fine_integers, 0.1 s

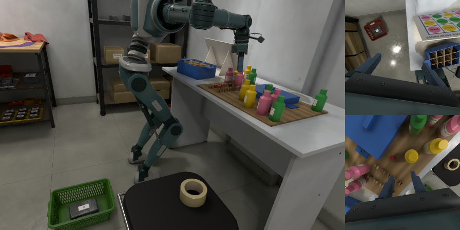R 359 -430 907, 12 -7 -99, -52 -86 0, 44. L 482 351 1108, 1 0 -100, -26 -97 0, 110. Base. Camera -321 -1284 1119, 33 84 -43, 94 -34 7
35866,-42965,90732,29882,-8345,2034,4390,48218,35127,110818,31119,-4055,199,11000,0,0,0

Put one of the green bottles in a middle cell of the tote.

36062,-49738,90804,29169,-9862,2355,4390,48231,35130,110807,31127,-4057,195,11000,3,-4,0
